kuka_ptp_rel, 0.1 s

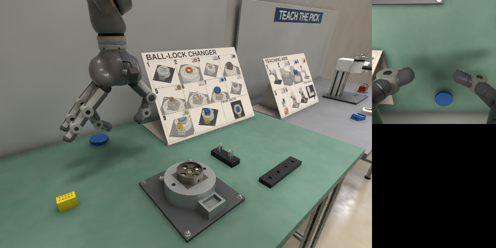R joints -2 47 9 81 -24 61 -94, 699 87 117, 0 0 -100, -1 100 0, 56, tips 0 -41 164, 30 125 157, 0 39 166, -30 124 157. Torso joints 783. Base. Camera 220 220 337, 75 -51 -43, -56 -83 1

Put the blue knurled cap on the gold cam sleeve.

PTP_REL {A1 -0.04, A2 -0.02, A3 -0.01, A4 0.03, A5 -0.01, A6 -0.01, A7 0.05}
GRIP(56.2)
SET_base({forward 7.7, left 0.1, turn_left 1.50})
